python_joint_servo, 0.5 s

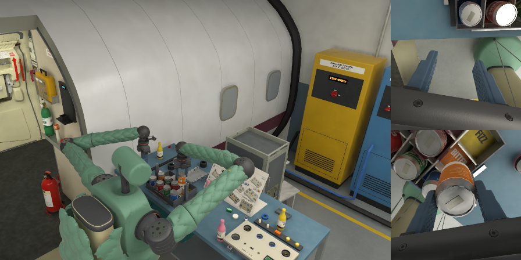R joints 109 9 -102 104 106 -77 31, 613 206 186, -1 0 -100, 87 -49 0, 51. L joints 91 88 -75 133 101 -102 32, 500 460 240, 0 0 -100, -25 -97 0, 50. Torso joints 662. Base. Camera -604 -1103 1447, 63 62 -46, 71 -70 3
right.servo_j([1.899, 0.155, -1.774, 1.823, 1.851, -1.348, 0.548])
right.gripper.move(0.051)
left.servo_j([1.594, 1.531, -1.303, 2.319, 1.763, -1.779, 0.551])
left.gripper.move(0.050)
torso.move(0.662)
base.move(0.000, 0.000, 0.000)

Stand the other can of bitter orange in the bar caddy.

right.servo_j([1.900, 0.151, -1.788, 1.824, 1.848, -1.333, 0.549])
right.gripper.move(0.043)
left.servo_j([1.594, 1.532, -1.303, 2.319, 1.764, -1.779, 0.550])
